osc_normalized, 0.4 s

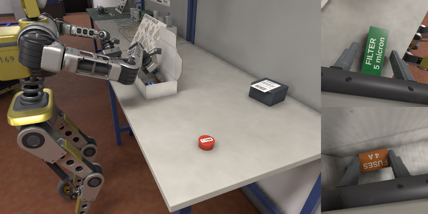R 564 33 27, 58 0 -81, 0 -100 0, 54. L 381 258 26, 20 -54 -82, -94 -34 0, 66. Base. Camera 168 -1020 528, 30 80 -52, 93 -36 -1

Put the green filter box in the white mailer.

[0.002, 0.006, -0.007, 0.000, 0.000, 0.000, -0.26, 0.000, 0.000, 0.000, 0.000, 0.000, 0.000, 0.53, 0.000, 0.000, 0.000]
